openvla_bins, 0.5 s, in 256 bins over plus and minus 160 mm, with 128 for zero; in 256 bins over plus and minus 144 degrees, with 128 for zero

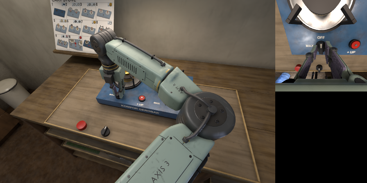R -89 2 615, 7 67 74, 96 17 -24, 23. Base. Camera 554, -8 -67 -74

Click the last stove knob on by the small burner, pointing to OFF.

116 136 97 128 128 128 56 128 128 128
